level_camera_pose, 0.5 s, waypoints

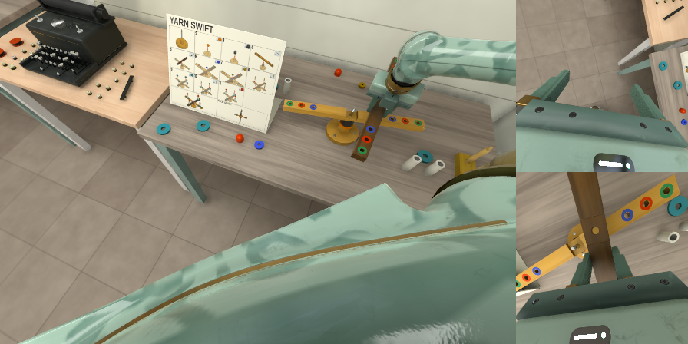R 358 469 455, 13 97 22, 87 0 -49, 35. L -501 305 134, -35 86 36, 73 1 69, 110. Base. Camera 638, 0 89 47, 100 0 0
R589617364513597522587500451035 L375576284465586536573501569110 B500500500

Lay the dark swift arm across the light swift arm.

R587620363505597525598500478025
